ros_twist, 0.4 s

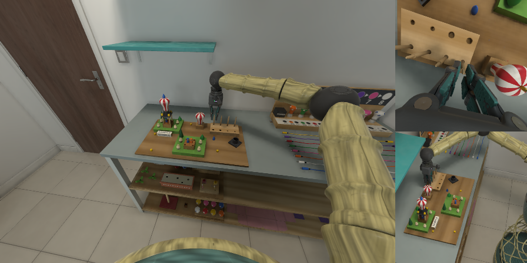R 882 -97 93, -1 0 -100, 13 99 -1, 14. Camera 136 1 556, 78 1 -62, 1 -100 0

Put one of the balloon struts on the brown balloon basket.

twist: {linear: {x: 0.000, y: -0.001, z: 0.013}, angular: {x: 0.00, y: 0.00, z: 0.00}}
gripper: {position: 0.000}
